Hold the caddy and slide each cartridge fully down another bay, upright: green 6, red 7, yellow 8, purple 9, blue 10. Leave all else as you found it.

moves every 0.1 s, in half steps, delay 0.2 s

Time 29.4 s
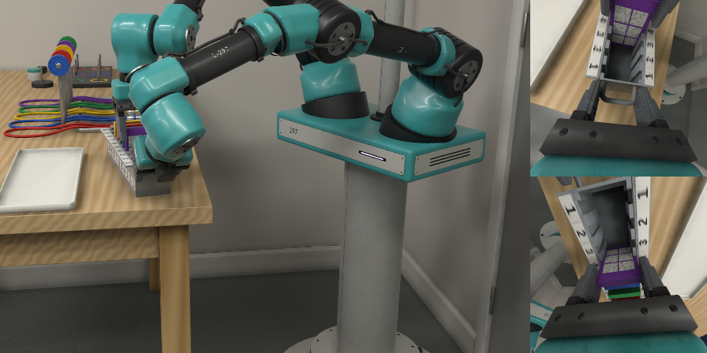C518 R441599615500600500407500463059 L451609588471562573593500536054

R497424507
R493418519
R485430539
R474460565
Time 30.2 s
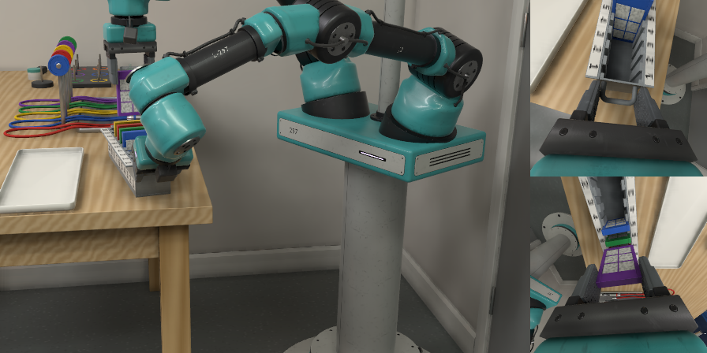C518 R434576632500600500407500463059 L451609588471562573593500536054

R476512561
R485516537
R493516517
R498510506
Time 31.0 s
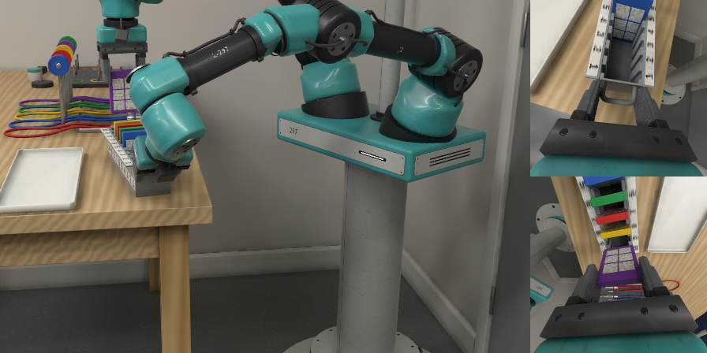C518 R428579648500600500407500463059 L451609588471562573593500536054

R500542500
R501538498
R500534500
R500528500
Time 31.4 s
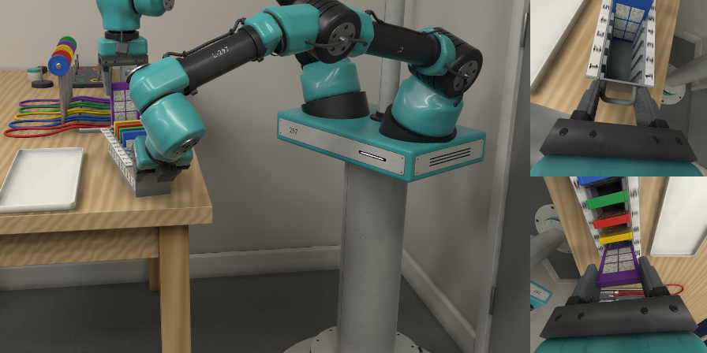C518 R428587648500600500407500464059 L451609588471562573593500536054

R500514500
R500504500
hold
hold
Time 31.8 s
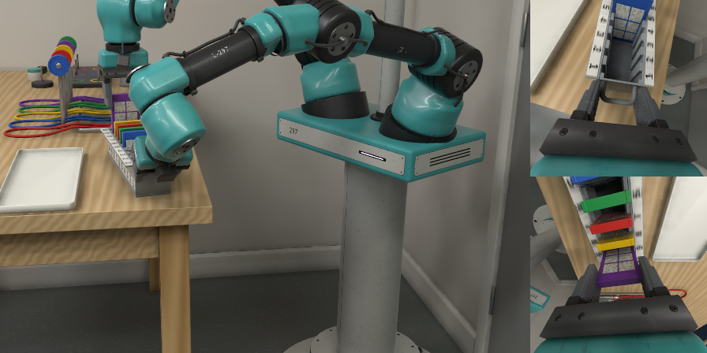C518 R428591648500600500407500464059 L451609588471562573593500536054

R500520500
R500540500
R500550500
R500548500
R500540500
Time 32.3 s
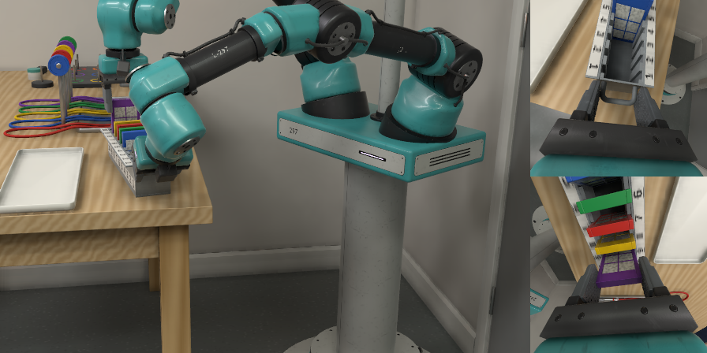C518 R428596648500600500407500464059 L451609588471562573593500536054

R500526500
R500512500
hold
hold
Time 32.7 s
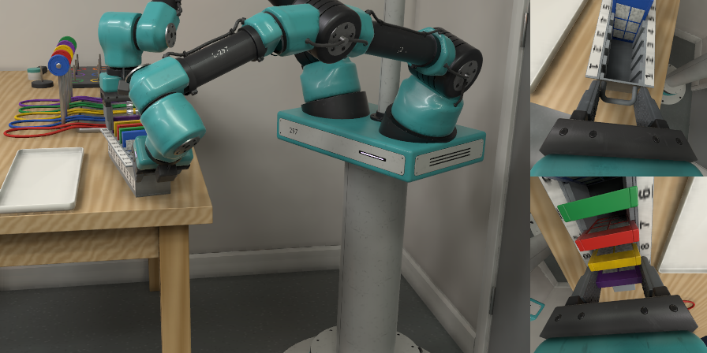C518 R428604648500600500407500464059 L451609588471562573593500536054

R500500500500500500514
hold
hold
hold
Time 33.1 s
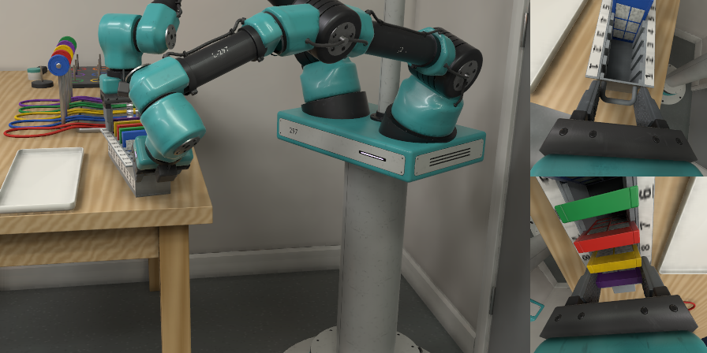C518 R428605648500600500407500464063 L451609588471562573593500536054

R501492498
R501476496
R508464480
R518458453
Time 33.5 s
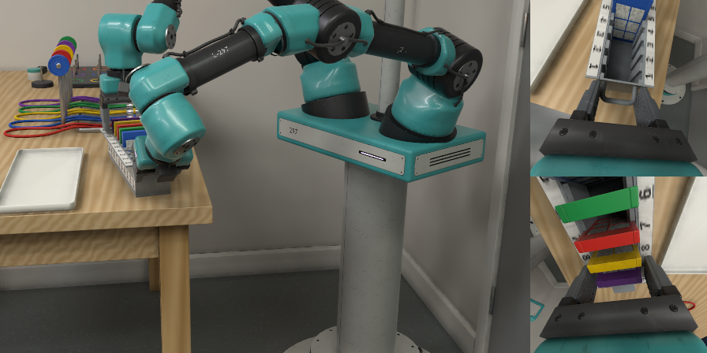C518 R428604648500600500407500464073 L451609588471562573593500536054

R527468431
R531484416
R531508416
R529530427
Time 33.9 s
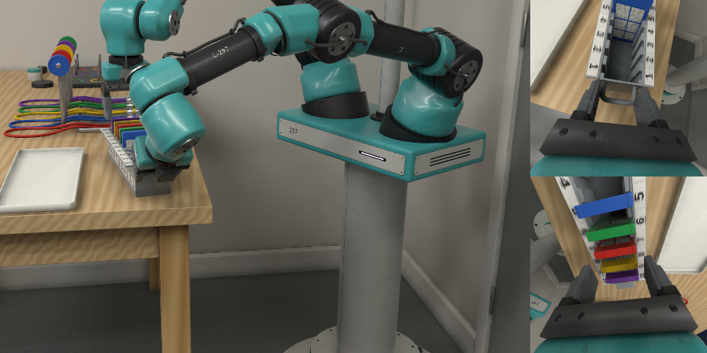C518 R432596639500600500407500464073 L451609588471562573593500536054

R521540448
R510536474
R501524492
R501514498
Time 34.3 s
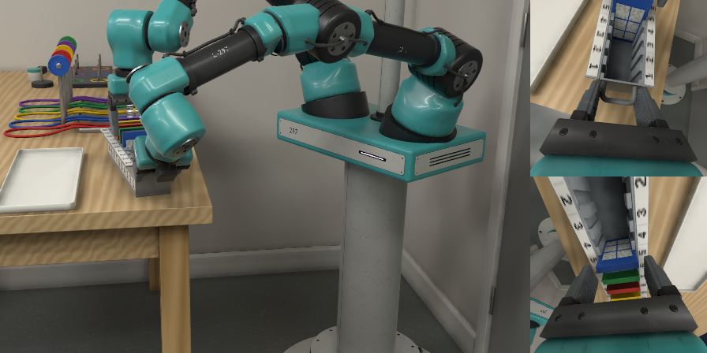C518 R438601623500600500407500464073 L451609588471562573593500536054

hold
hold
hold
R500500500500498500460
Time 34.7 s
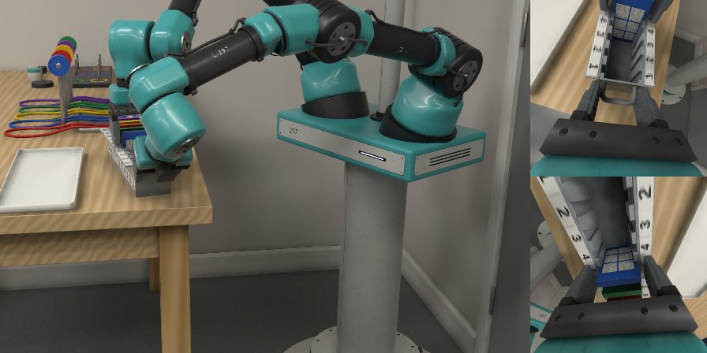C518 R438605622500600500407500464073 L451609588471562573593500536054

R500500500500498500460
R500500500500500500460
R500500500500500500460
R499500502500500500490
R499500502500500500490
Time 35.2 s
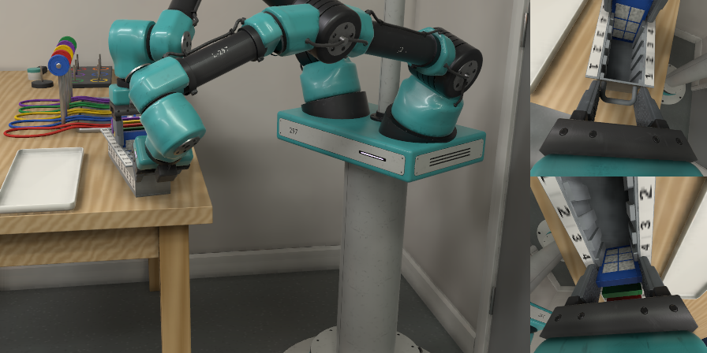C518 R438605622500600500407500464059 L451609588471562573593500536054

R500494500500500500490
R500482500
R500466500
R498452499
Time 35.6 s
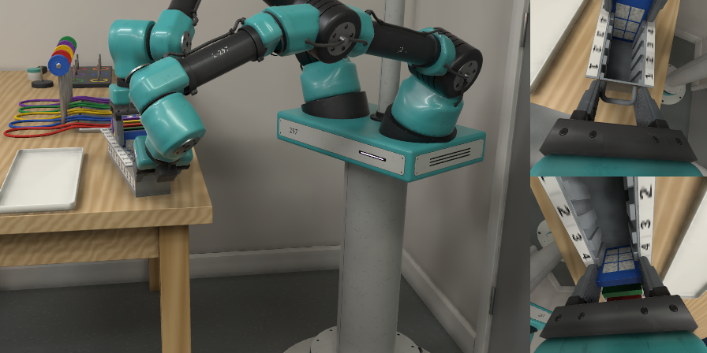C518 R438604622500600500407500464059 L451609588471562573593500536054

R500440500
R500430500
R498422506
R493418519
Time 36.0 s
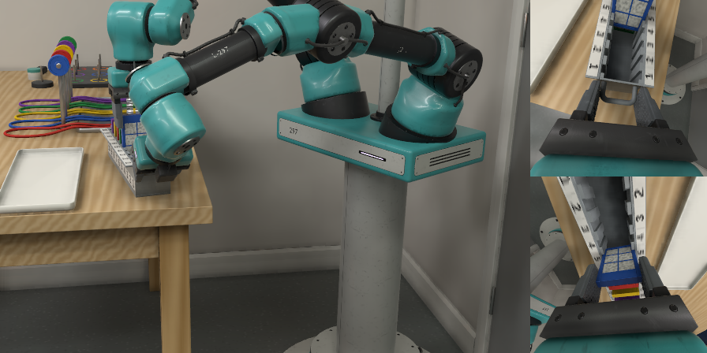C518 R438594622500600500407500464059 L451609588471562573593500537054

R484432541
R474462567
R468484582
R465494587
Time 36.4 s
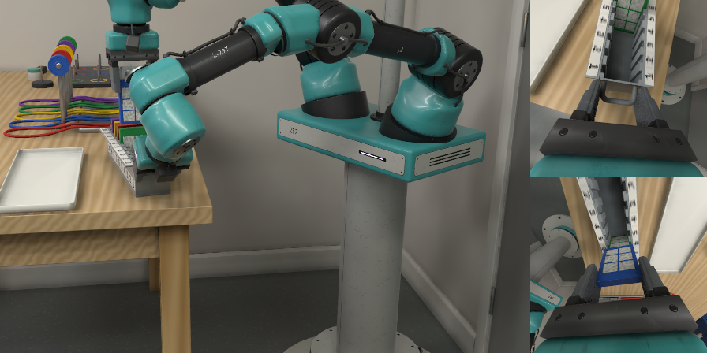C518 R436578627500600500407500464059 L451609588471562573593500537054

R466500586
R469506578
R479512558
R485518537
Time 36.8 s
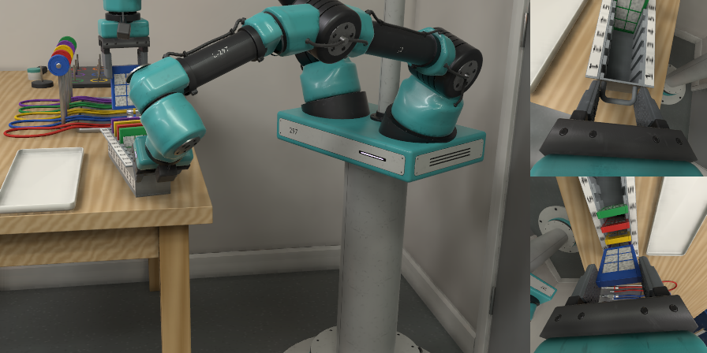C518 R429576646500600500407500464059 L451609588471562573593500537054

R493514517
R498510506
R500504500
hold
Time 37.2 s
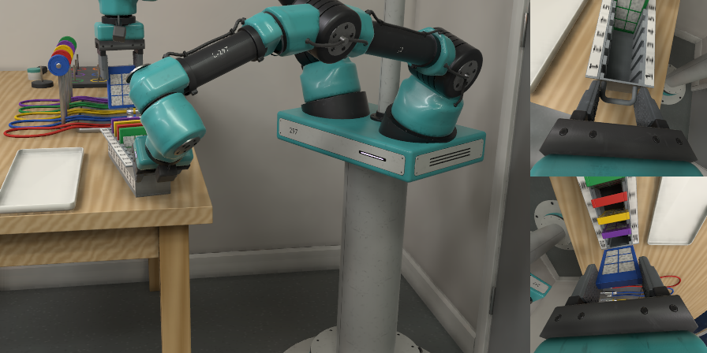C518 R425579655500600500407500463059 L451609588471562573593500537054

R500500500
hold
hold
R500518500
R501538498500502500500
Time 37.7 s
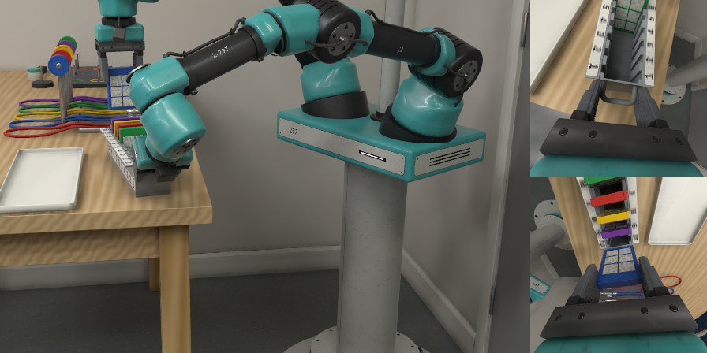C518 R425579655500600500407500464059 L451609588471562573593500537054

R501544498
R500538500
R499532502
R500526500
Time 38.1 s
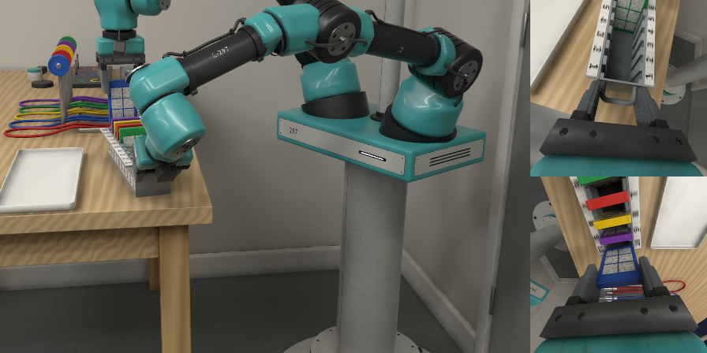C518 R426587655500600500407500464059 L451609588471562573593500537054

R500516500
hold
hold
hold
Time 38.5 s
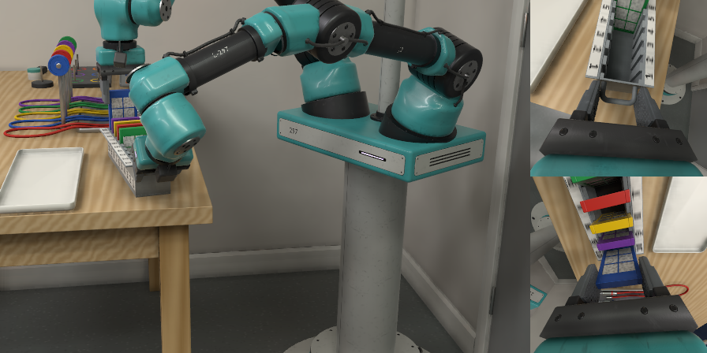C518 R426592655500600500407500464059 L451609588471562573593500537054

R500518500
R500538500
R500550500
R500550500
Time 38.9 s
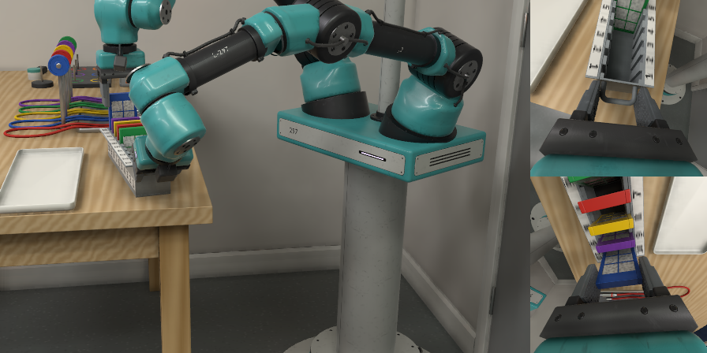C518 R425595655500600500407500464059 L451609588471562573593500537054

R502540501
R502526501
R500512500
hold
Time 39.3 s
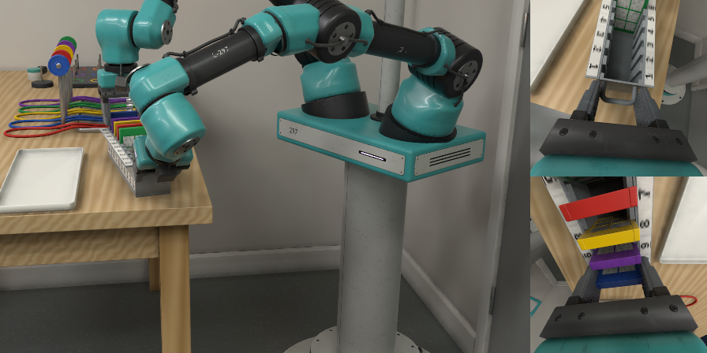C518 R426604655500600500407500464059 L451609588471562573593500537054

hold
R500500500500500500514
hold
hold
hold
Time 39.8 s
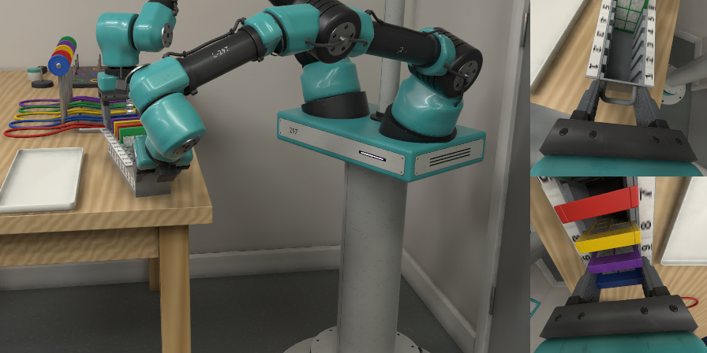C518 R426605655500600500407500464061 L451609588471562573593500537054

R500498500 L500500500500500500524
R500484500
R500468500
R500452500
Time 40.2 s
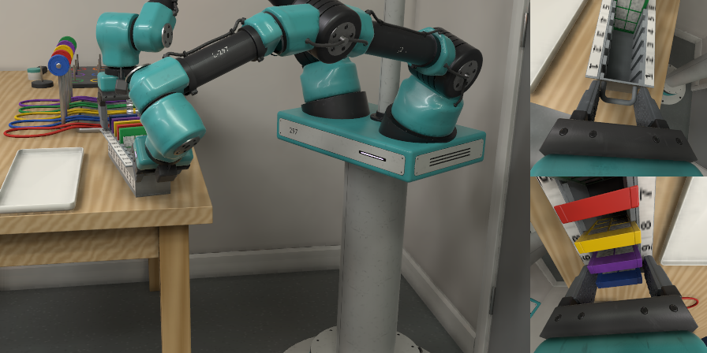C518 R426605655500600500407500464073 L451609588471562573593500537056

R502440501
R506434502
R507436503
R509436506
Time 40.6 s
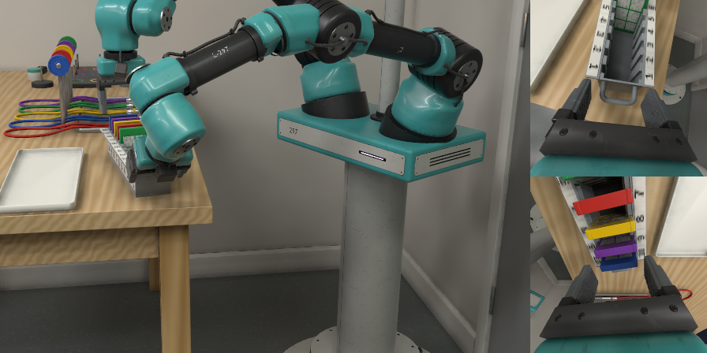C518 R426595655500600500407500464073 L451609588471562573593500537078

R512440507 L501498498
R518446509 L502484494
R519458512 L505468487
R517472511 L507452481
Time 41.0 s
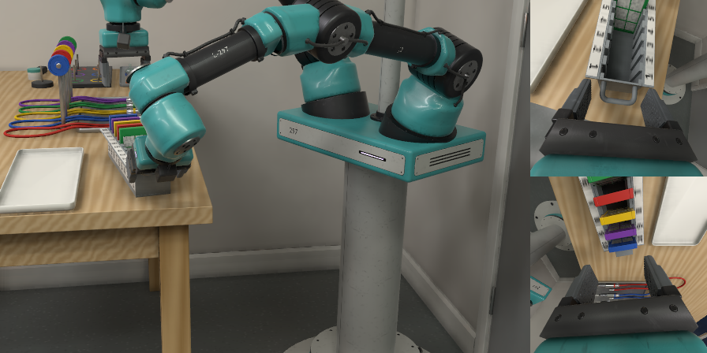C518 R428581656500600500407500464073 L451609588471562573593500536078

R514484508 L509442478
R509494504 L506442479
L507452483
R500500500 L505464487
